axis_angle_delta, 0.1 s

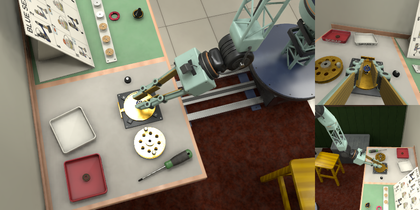R 954 283 55, 84 0 -54, 0 -100 0, 23. Camera 1052 715 1050, -13 -37 -92, -96 27 3

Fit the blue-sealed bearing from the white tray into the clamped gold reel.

position: 0.0 0.0 -0.7; rotation: -0.68 0.46 -0.57 0.1; gripper: 0.0
